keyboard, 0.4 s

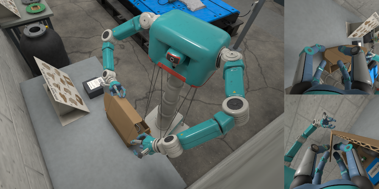R -86 896 636, 43 -8 -90, 27 96 5, 16, tips 0 -15 123, 15 0 122, 0 15 122, -15 0 123. L 15 858 332, -66 70 28, -72 -69 5, 48, tips 0 31 123, 30 0 123, 0 -31 123, -31 0 123. Base. Camera 1953, 4 80 60, 100 -5 0

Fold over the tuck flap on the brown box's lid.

R> a11 r27 w2 i15 l22 z24 thumb 0 -2 1 index -1 0 1 middle 0 0 1 ring -9 0 0 L> x1
